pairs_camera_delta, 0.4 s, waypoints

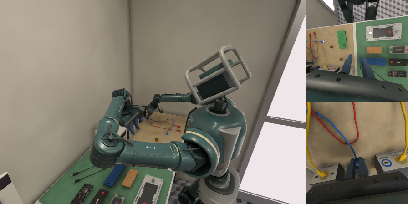R -47 134 1387, -39 77 50, -32 39 -86, 12. L -92 144 829, 26 82 52, -55 56 -62, 28. Base. Camera 775, 3 -90 -43

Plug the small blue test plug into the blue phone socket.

R: position x=-10 y=-4 z=+9 rotation rx=+0.0 ry=-0.1 rz=+0.0 grip=-12 | L: position x=+0 y=+0 z=+0 rotation rx=-0.1 ry=+0.0 rz=-0.1 | base forward=+0 left=+0 turn_left=+0.0
